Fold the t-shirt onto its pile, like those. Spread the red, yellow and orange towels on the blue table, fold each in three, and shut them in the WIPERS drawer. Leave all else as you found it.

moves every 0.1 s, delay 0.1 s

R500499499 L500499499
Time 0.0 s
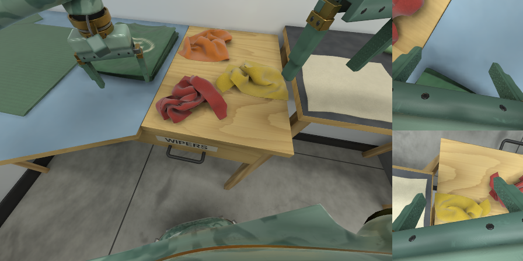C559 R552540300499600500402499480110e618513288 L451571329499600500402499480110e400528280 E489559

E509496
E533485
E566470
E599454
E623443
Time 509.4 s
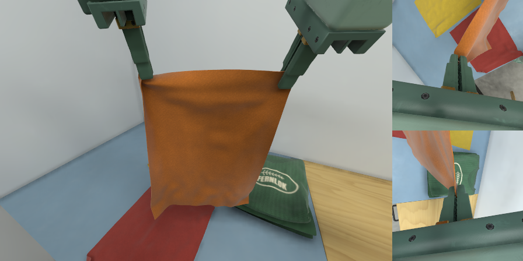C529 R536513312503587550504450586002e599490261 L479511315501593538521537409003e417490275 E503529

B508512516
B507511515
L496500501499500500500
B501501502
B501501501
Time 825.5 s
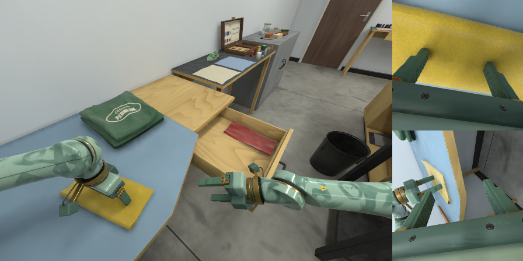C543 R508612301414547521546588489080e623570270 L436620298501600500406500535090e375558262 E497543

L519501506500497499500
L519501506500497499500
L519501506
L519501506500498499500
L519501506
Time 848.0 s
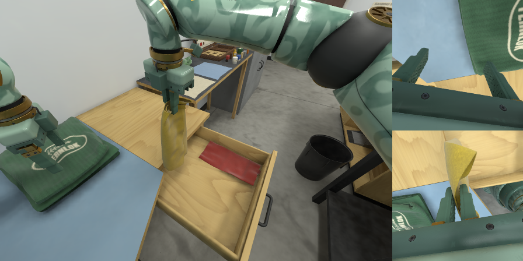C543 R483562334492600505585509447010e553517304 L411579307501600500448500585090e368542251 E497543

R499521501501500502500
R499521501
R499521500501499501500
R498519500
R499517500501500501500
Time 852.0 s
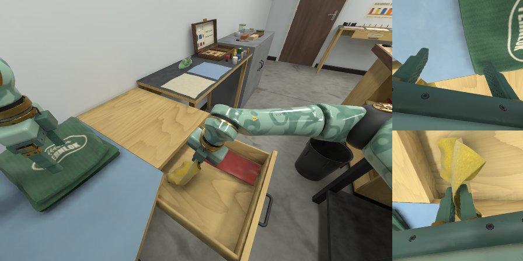C543 R501607324470593519579536451010e588549303 L411579307501600500448501585090e368542251 E497543

R513509492502500502500
R513509492502500502500
R512510491501500502500
R512510492
R512510492500500501500
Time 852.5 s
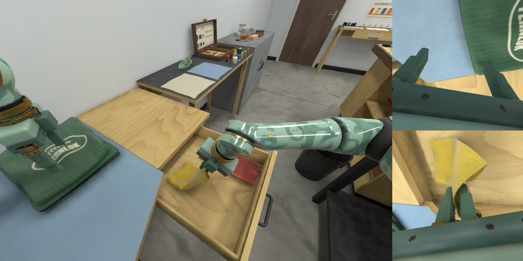C543 R507612320466592521578540452010e597553299 L411579307501600500448500585090e368542252 E497543

R512510492
R512510491501500501500
R512510492
R511509493
R509508493500500501500
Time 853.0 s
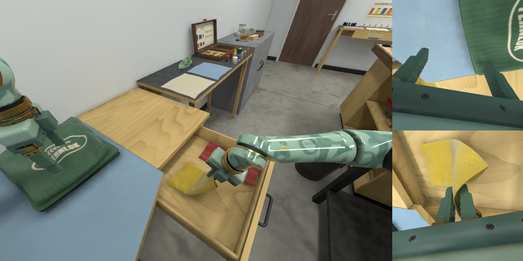C543 R514618316465591522577541452010e604557294 L411579307501600500448500585090e368542252 E497543

R507506495
R506505496
hold
hold
hold
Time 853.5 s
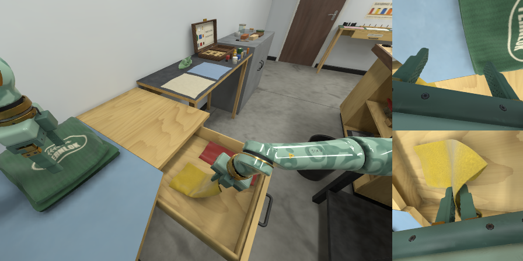C543 R517621314464591522577542452010e607559291 L411579307501600500448500585090e368542252 E497543

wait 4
R501502499
R503505498500500499500
R504507497499500498500
R505509496499500498500
R506511496498500497500
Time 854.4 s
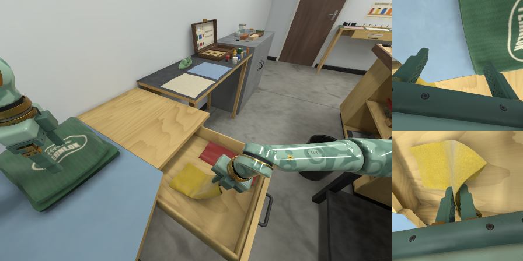C543 R518623313466592521578540452010e607559291 L411579307501600500448500585090e368542252 E497543

R507513496498500497500
R507513495498500497500
R507513495498500496500
R507513495497500495500
R507513495497500494500
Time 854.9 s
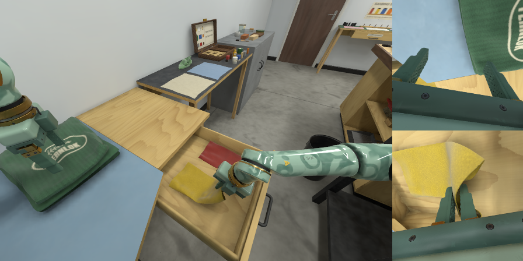C543 R522630311472594517580533450010e607562291 L411579307501600500448500585090e368542252 E497543

R507513496496500493500
R507512496495500492500
R507512496495500491500
R507513495495500491500
R506513496495500491500
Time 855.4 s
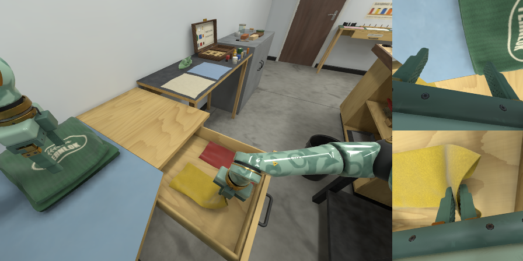C543 R525638309486599509584517448010e603563293 L411579307501600500448500585090e368542252 E497543

R506513496494500491500
R505512497495500491500
R504511498496500492500
R503509498496500494500
R502506498497500496500
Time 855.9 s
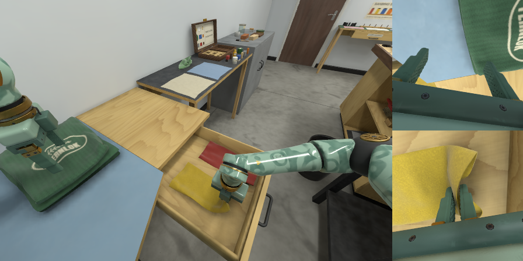C543 R528645307501600500585499448009e595564297 L411579307501600500448500585090e368542252 E497543

hold
R500500499500500499500
hold
hold
hold
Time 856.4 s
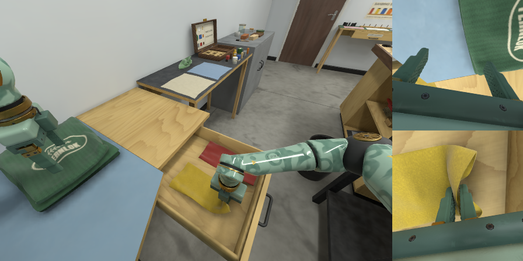C543 R528646307505600498585495448009e593564298 L411579307501600500448500585090e368542252 E497543

R503498499500501501519e504496499
R505496497501501502500
R508494494502500503500
R510492492502500503500
R510488493501500502500
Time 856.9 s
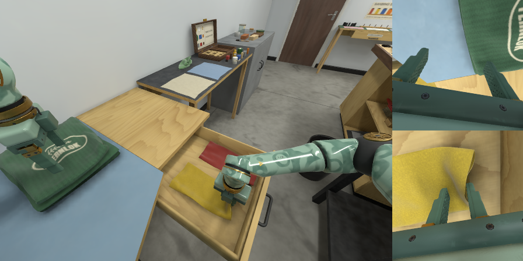C543 R531644305501600499585499447028e596563297 L411579307501600500448501585090e368542252 E497543

R509485494
R506483497
R501481499
R497480501
R494480503
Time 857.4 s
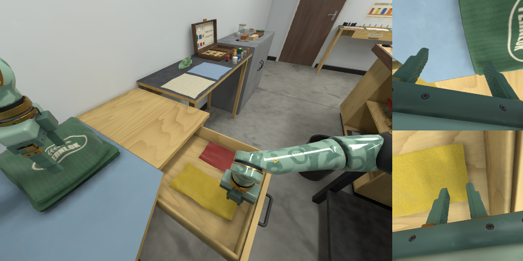C543 R534635303500600500585500447028e602558295 L411579307501600500448500585090e368542252 E497543

R492483505
R491487506
R490492507
R489495507
R488496507
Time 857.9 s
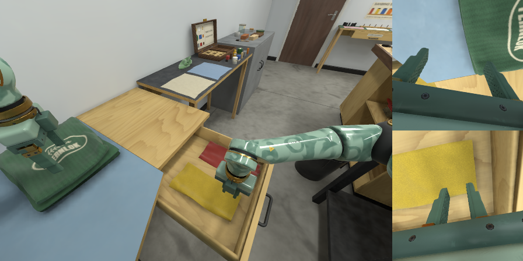C543 R529628306500600500585500447028e599554298 L411579307501600500448500585090e368542252 E497543

R487497508
R486497509
R484497510
R482498512
R482498512
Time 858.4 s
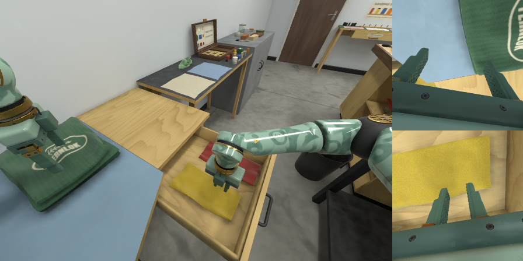C543 R521627311500600500585499447028e592554301 L411579307501600500448500585090e368542252 E497543

R483498511
R484499511
R487499509
R490499506
hold
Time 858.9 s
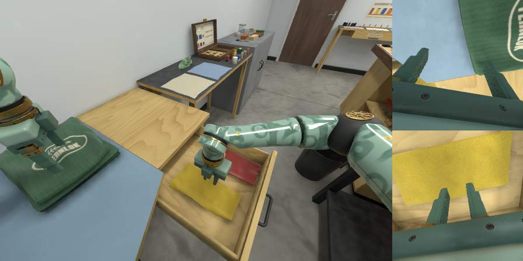C543 R513626317500600499585499447028e582554304 L411579307501600500448500585090e368542252 E497543

hold
hold
R500500500
R500500500500500500540
R499502503500501500540
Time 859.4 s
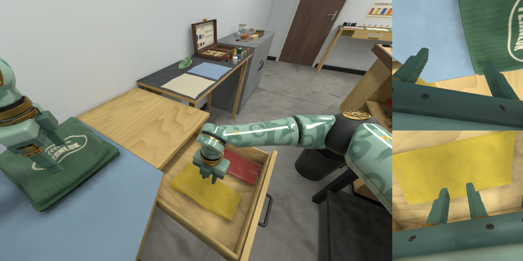C543 R512626318500600500585500447028e581555305 L411579307501600500448500585090e368542252 E497543

R498504506501501500540
R497507510501501501540
R496510513500501501535
R496512515500502500500
R495514516501503500500
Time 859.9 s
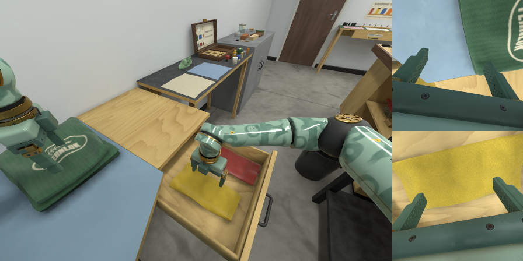C543 R510630323500600500584500445108e579557305 L411579307501600500448500585090e368542252 E497543

R496516515501502500500
R497516514501502500500
R498516512
R498516511500502500500
R499516509
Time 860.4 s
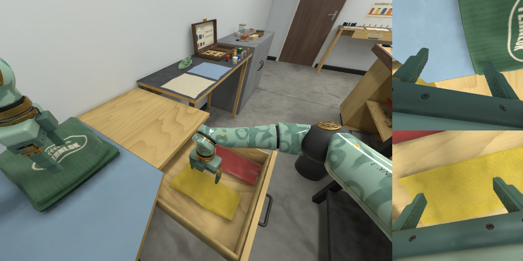C543 R508639330500600500582500442108e573562305 L411579307501600500448500585090e368542252 E497543

R499516507
R499513506
R500509503
R500504501
hold
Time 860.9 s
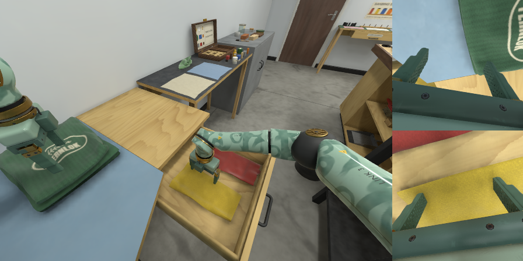C543 R508646334500600500581500441108e569566304 L411579307501600500448500585090e368542252 E497543

R500499500
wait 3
R500500500
hold
R500501499
R500501499
R500501499
R500501500
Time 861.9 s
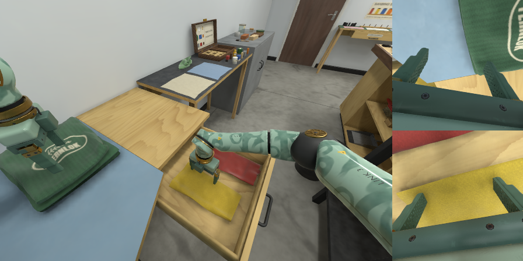C543 R508647334500600500581500441108e569567304 L411579307501600500448500585090e368542252 E497543

R500502500
hold
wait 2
R501500499
R501501499
R500502500
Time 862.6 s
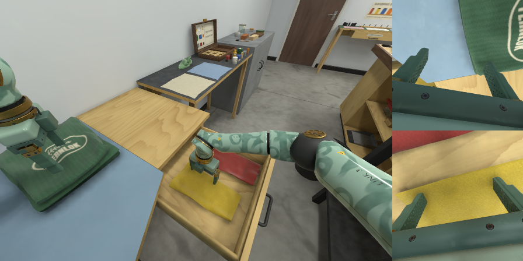C543 R508648334500600500581500441108e569567304 L411579307501600500448500585090e368542252 E497543

hold
R500501500
hold
R500501499
R500501499
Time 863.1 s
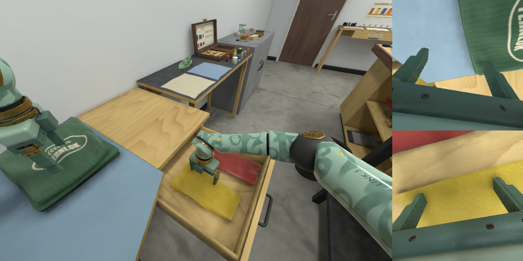C543 R508649334500600500581500441108e569568303 L411579307501600500448500585090e368542252 E497543

R500501500
hold
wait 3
R500500499
R500501499
hold
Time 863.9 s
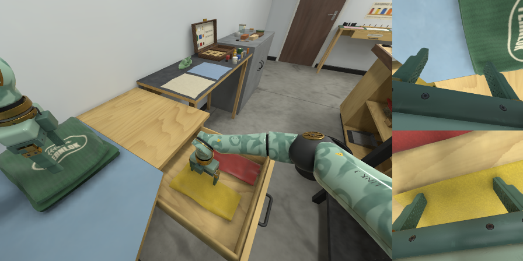C543 R508650334500600500581500441108e569568303 L411579307501600500448500585090e368542252 E497543

R500501500
R500502500
hold
R500501499
hold
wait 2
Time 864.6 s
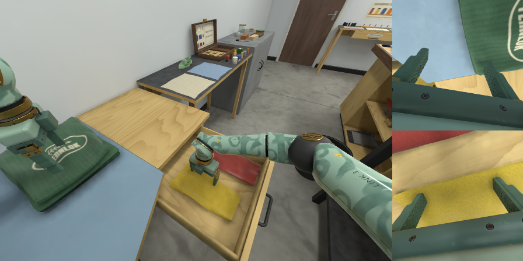C543 R508651334500600500581500441108e568569303 L411579307501600500448500585090e368542252 E497543

hold
R500501500
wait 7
R500501499
R499501497501499500500
R498501495
R497501493500499500500
R496501492
R495501491500499501500
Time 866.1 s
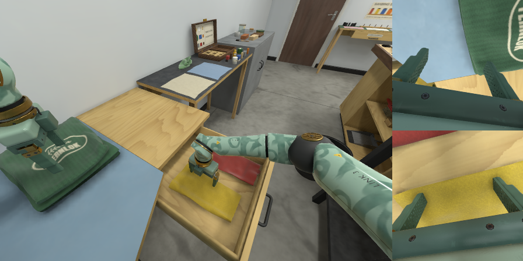C543 R507650332500600501582500442108e568569303 L411579307501600500448500585090e368542252 E497543

R494501490500498501500
R494501490500498500500
R495501490
R495501491500499500500
R496501492
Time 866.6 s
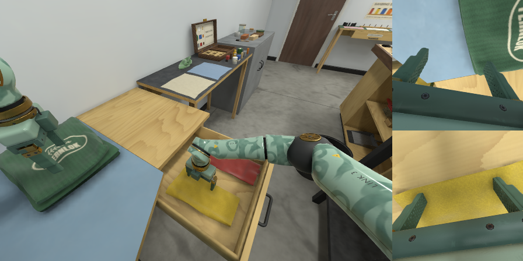C543 R504650328500600501583500444108e568569303 L411579307501600500448500585090e368542252 E497543

R497501494
R498501496
hold
hold
hold
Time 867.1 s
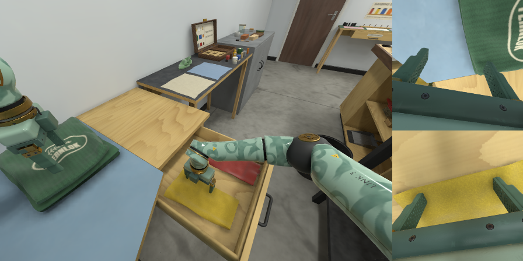C543 R503650325500600500583500445108e567570303 L411579307501600500448500585090e368542252 E497543

R499501498
R499501497
R498501495
R497501493
R495501491
R495501491
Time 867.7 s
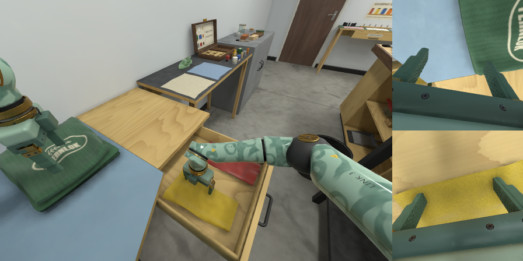C543 R502650323500600500584500445108e567570303 L411579307501600500448500585090e368542252 E497543

R495501491
R494501490
R494501490
R494501490
R495501490500501501500
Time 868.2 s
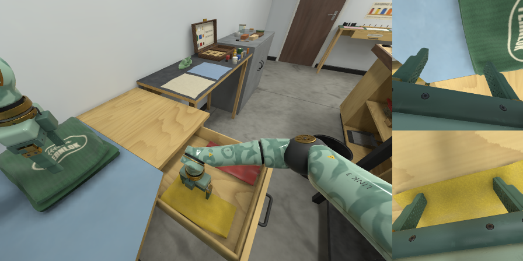C543 R499650319500600500583500445108e565570303 L411579307501600500448500585090e368542252 E497543

R495501491
R496501493
R496501494500500500500
hold
hold
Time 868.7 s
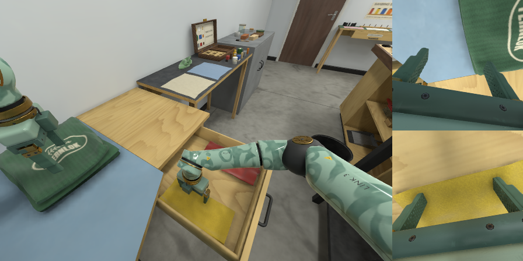C543 R497650315500600500583500444108e564571303 L411579307501600500448500585090e368542252 E497543

R500501499
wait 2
R500494499500500500490 L500499500500500500490
R501486499500500500490
R501477501500499500492 L501500499500502500500
R501471501500496500500 L502500499500505500500
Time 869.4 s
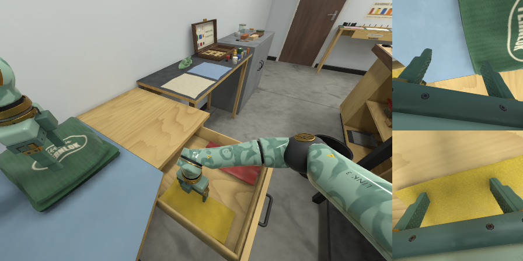C543 R497647315500600500583500445096e565569303 L411579307501600500448501585080e368542252 E497543

R504466502500491500500 L505499501500511500500
R507463504500488500500 L509499502500516500500
R509462507499486500500 L515499503500518500500
R510463508499485500500 L518499503501518501500
R512465508499486500500 L519499504501518501500
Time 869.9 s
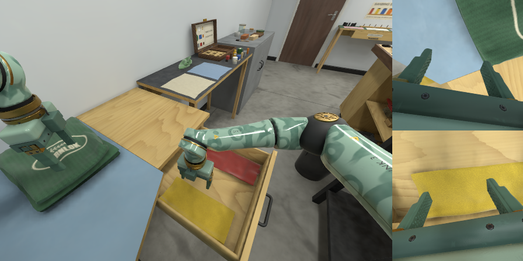C543 R500627317499600500593501462090e569557306 L416579308501600500471501596080e369542255 E497543

R513467509500486500500 L520499504500518500500
R512470509500485499500 L519499504500518500500
R511473509500485499500 L517499503500518500500
R510475508499485500500 L514499502500518500500
R509477507499485500500 L513499502500518500500
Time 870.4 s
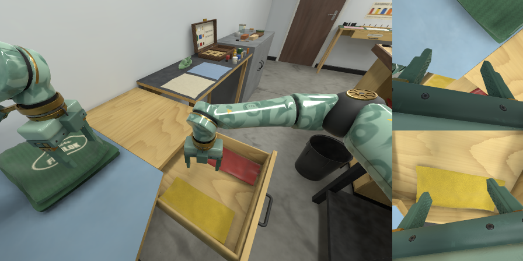C543 R506611322500600500599500490090e576544307 L425579310500600500505500600080e374543263 E497543

R509478506500484500500 L512499502500518500500
R509479506500484500500 L511500502501518500500
R508480507500484499500 L511500502501518500500
R508480507500484499500 L511500502500518500500
R508481506500484500500 L510500502500518500500
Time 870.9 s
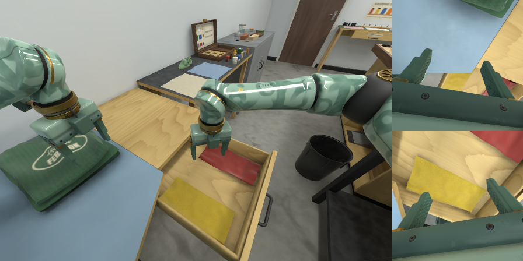C543 R511600326500600500598500520090e580535306 L431579312500600500539500592080e377545269 E497543

R508482506500484500500 L510499501500517500500
R508484506499484500500 L510499501500517500500e505500507
R508485506499484500500 L509499501500518500500e504500506
R508487506500485500500 L509499501500518500500e505499506
R507488506500485500500 L508499501500518500500e504498505
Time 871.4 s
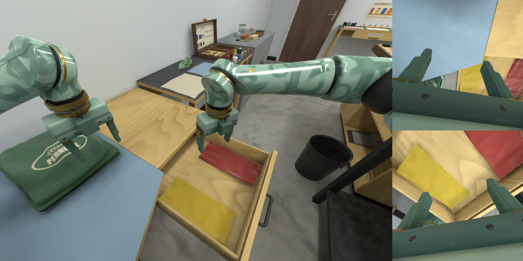C543 R515590329500600500587500549090e583528304 L436578313500600500567500574080e381546273 E497543

R507490505500485500500 L507500501501517500500e503500504
R506492505500487500500 L506500501500515499500
R504495504500490500500 L505499500500511499500
R503497502500493500500 L503500500500508500500
R502498501500496500500
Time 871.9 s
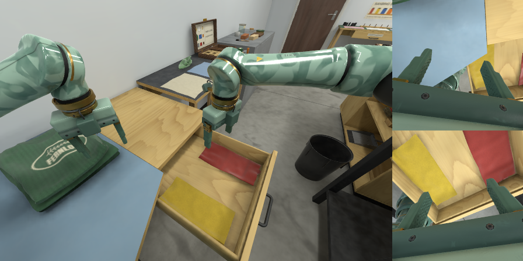C543 R518586332499600500573501568090e584524303 L440578313500600500584500554080e383546275 E497543

hold
L500499499
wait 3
B500500501
B500500505
B500501510
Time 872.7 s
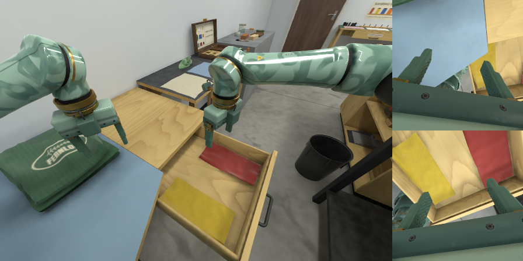C543 R518586332499600500572501570090e584524303 L440578313500600500585500552080e383546276 E497543

B500502516
B501502521
B501502527
B500503532
B500503537
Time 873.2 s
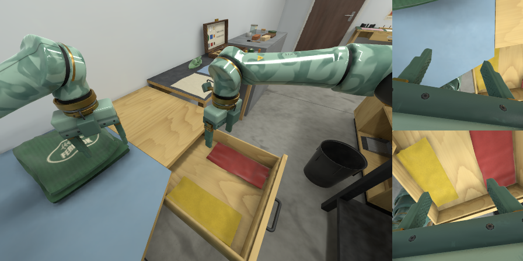C543 R518586332499600500572501570090e584524302 L440578313500600500585500552080e383546276 E497543

B500503542
B501504547
B501505552
B500505556
B500505560
